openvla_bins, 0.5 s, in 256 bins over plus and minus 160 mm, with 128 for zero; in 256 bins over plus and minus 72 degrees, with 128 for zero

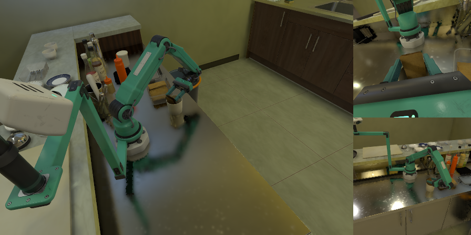R -26 -117 1085, -64 72 -29, -72 -42 55, 59. Camera 1571, -8 -74 -67

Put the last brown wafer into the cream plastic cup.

129 124 127 131 129 126 166
